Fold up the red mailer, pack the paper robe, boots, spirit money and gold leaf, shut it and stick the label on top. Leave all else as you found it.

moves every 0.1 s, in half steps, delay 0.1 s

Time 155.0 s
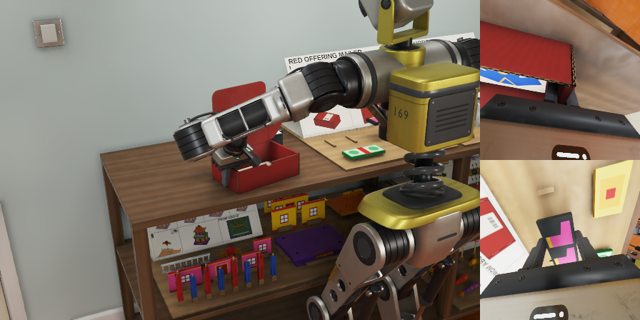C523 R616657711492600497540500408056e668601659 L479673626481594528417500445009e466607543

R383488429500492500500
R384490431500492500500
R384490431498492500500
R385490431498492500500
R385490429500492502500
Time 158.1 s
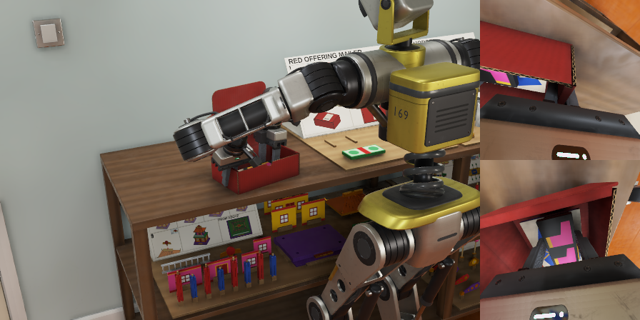C523 R510671646493600495555500416056e586611643 L479673626481594528417500445009e466607543

R500504500
hold
hold
hold
R500470500e502484514
R500438502e505470524
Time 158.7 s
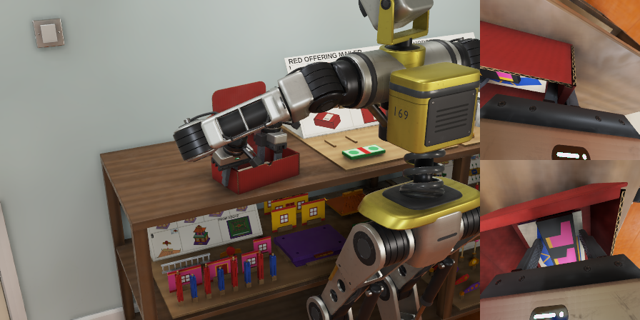C523 R510673646493600495555500416072e586612642 L479673626481594528417500445009e466607543

R511404509
R529392518500500500506
R564418540498502502500
R597460561498504502504
R617488573498504502500
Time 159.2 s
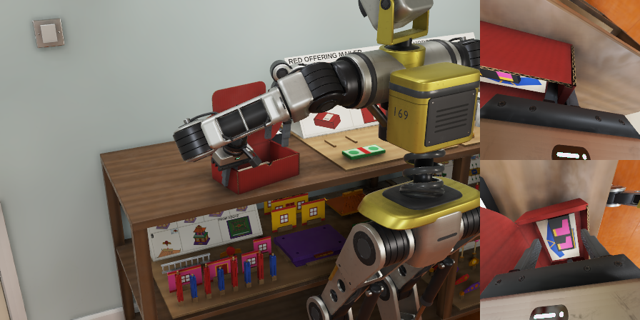C523 R520650652491599495554501416082e593605653 L479673626481594529417500445009e466607543

R621496570496504503503
R624504564496506503500
R627510555496506503500
R630520539495508505500e641510511
R633528524495512507500
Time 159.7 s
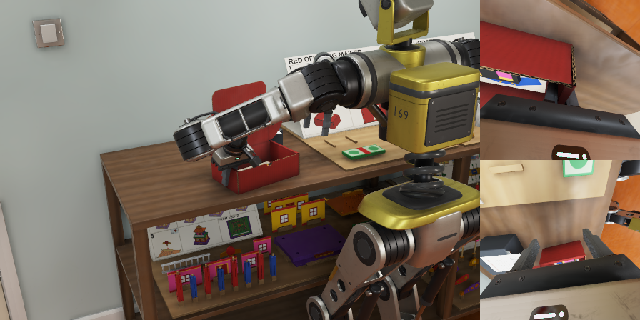C523 R556651669486599493549501413085e634610664 L479673626481594529417500445009e466607543

R634532518495512509500
R631530516495512509500
R623528515493512507500
R609526513495510507500
R580518511497508505500
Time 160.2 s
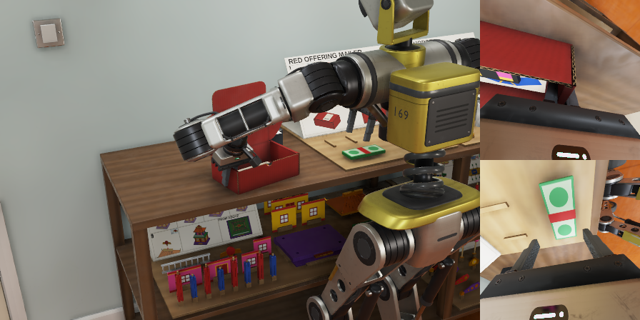C523 R589659673478597491539500408085e670608655 L479673626481594528417500445009e466607543

R551512507498506502500
R523506503
hold
hold
R492512497
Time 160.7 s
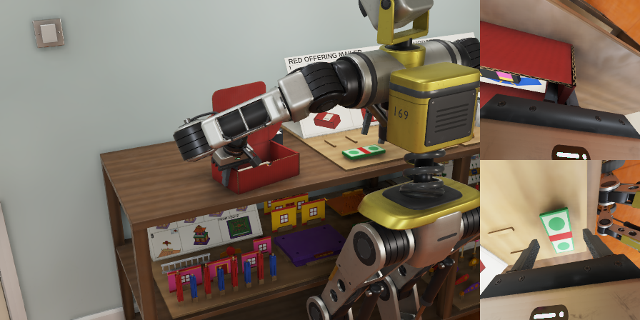C523 R596660674476597491537500407085e676606652 L479673626481594529417500445009e466607543

R485526494500500500496
R483538490
R485544492500500500496
R489538495
R498528500
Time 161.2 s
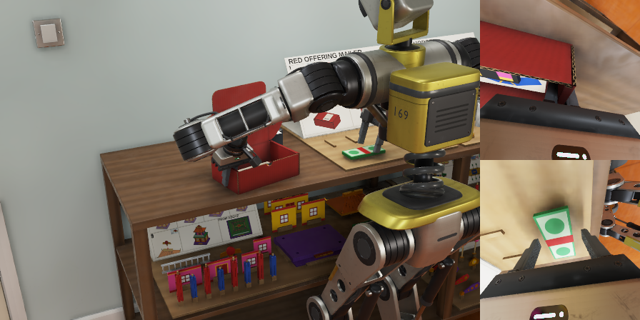C523 R593668672476597491537500407080e673610652 L479673626481594529417500445009e466607543

R500514500
hold
hold
R500500500500500500460
R500500500500500500460
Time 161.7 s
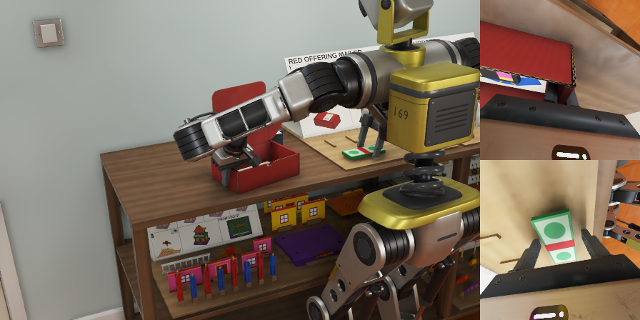C523 R593671672476597491537500407080e673611651 L479673626481594529417500445009e466607543

R500500500500500500460
R500500500500500500490
R500500500500500500490
R500500500500500500490
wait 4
R498470500
R490440501
R448428503500494500500
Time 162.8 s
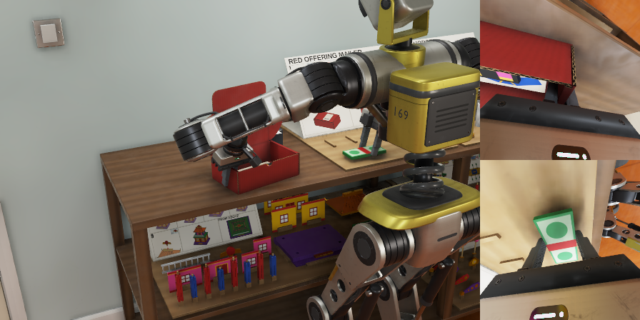C523 R593669672476597491537500407057e673611652 L479673626481594528417500445009e466607543

R401436502498486500500
R371450502498482500500
R361466499500482500500
R359478489502484500500e360496527
R362484477502486500500e367490514
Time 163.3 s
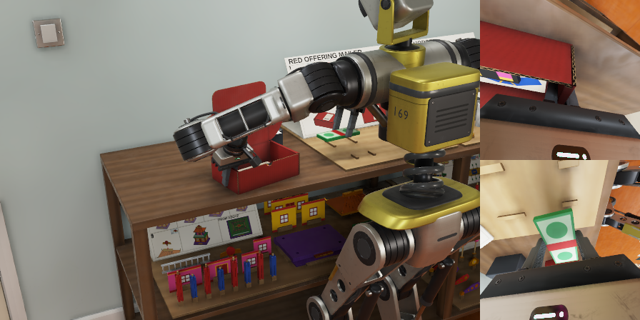C523 R567654673478597487548499412057e648612662 L479673626481594528417500445009e466607543

R367490458500492502500
R370498439500496502500
R375502426502498502500
R378504422500498502500
R387504427500498502500
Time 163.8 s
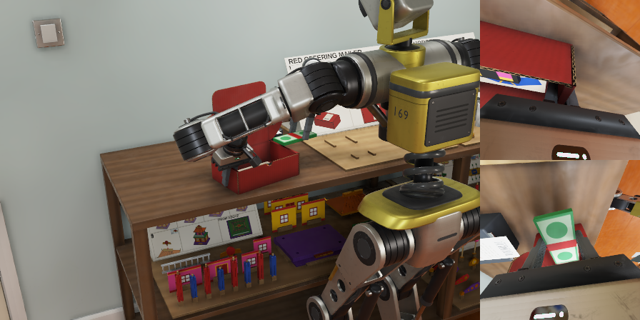C523 R532652660479597486554500416057e614610661 L479673626481594528417500445009e466607543

R400504435
R427504452
R453504470
R478502487
hold
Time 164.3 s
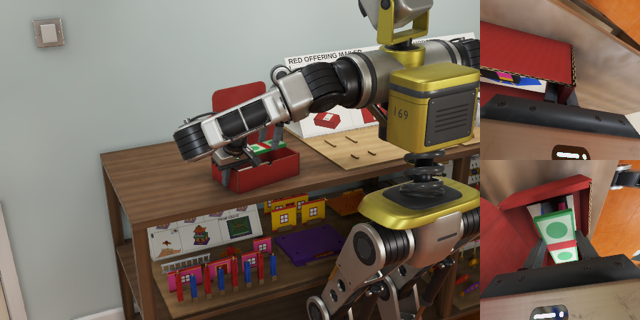C523 R508653645479597486555500417057e592608650 L479673626481594529417500445009e466607543

hold
hold
R500522500
R500544500
R500564500
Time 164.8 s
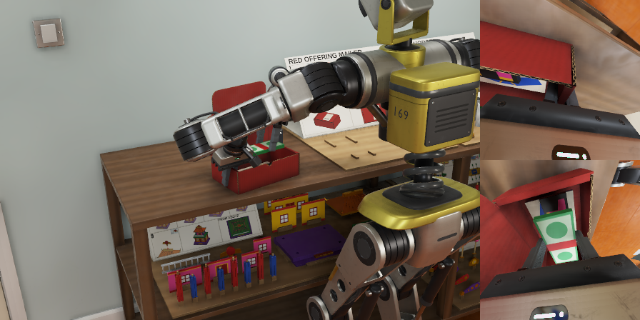C523 R508654645478597486555500416057e592608650 L479673626481594529417500445009e466607543

R500568500
R500556500
R500536502500500500515
R500518500
hold
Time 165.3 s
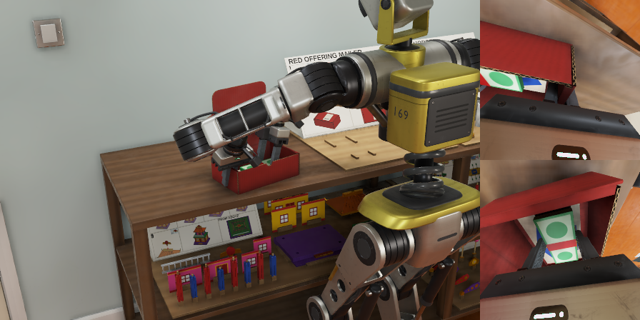C523 R508669645479597486555500417071e592614646 L479673626481594529417500445009e466607543

hold
hold
R500500502
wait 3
R500472500
R502442502e505474520
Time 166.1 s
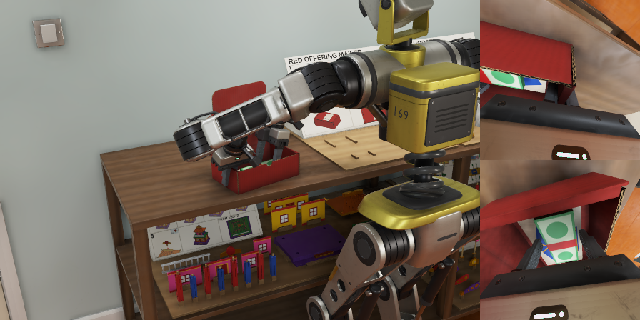C523 R508669645479597486555500417072e592614646 L479673626481594529417500445009e466607543

R518414512e517466534
R540408525500500500506e537468545
R571434545500502500500
R597470559500504500506
R610492568
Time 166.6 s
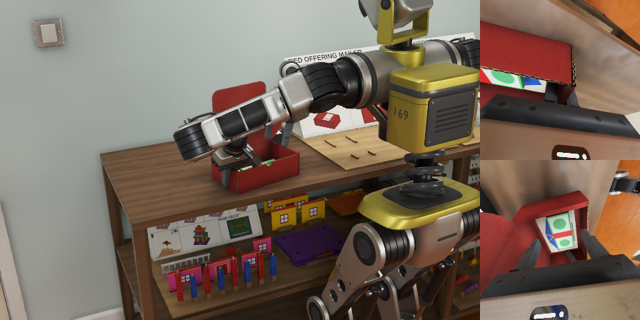C523 R519650652478597487554501416082e600608655 L479673626481594529417500445009e466607543

R615498569498502498503
R616500565498504498500
R617502561
R620508550500504498500
R625512541500506498500
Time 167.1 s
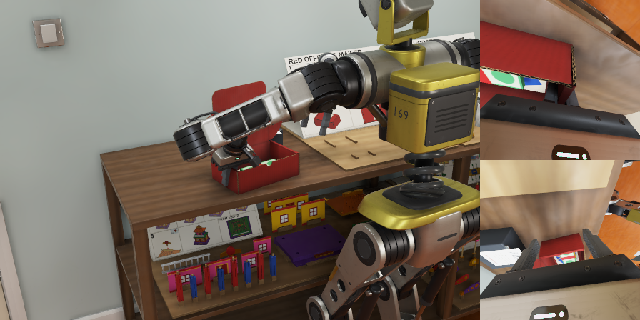C523 R554650670478597487551500414085e635611664 L479673626481594529417500445009e466607543

R626516535500506500500
R626516535500506500500
R624514535500506498500
R626514535500506498500e607470469
R626516533500506500500
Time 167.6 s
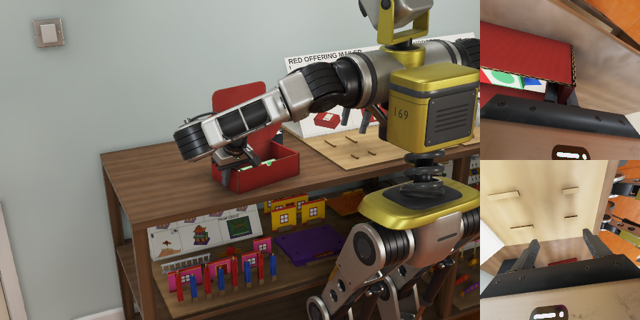C523 R587653679477597489546500411085e666607657 L479673626481594529417500445009e466607543

R626516533500506500500
R624514533498506500500
R624514533498506500500
R626514533500506498500
R626514533500506498500
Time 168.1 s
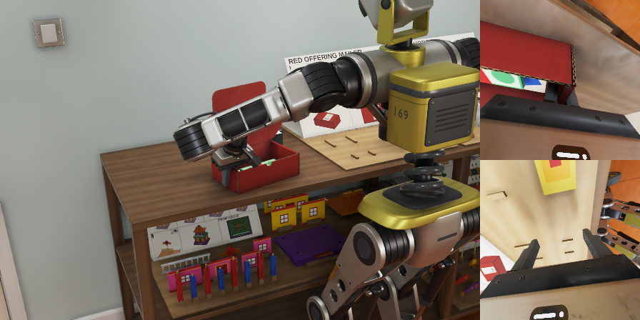C523 R621657688476597489541500409085e688597645 L479673626481594529417500445009e466607543

R618514532500506500500
R605512530500504500500
R578508522
R548506514500502498500
R521504505
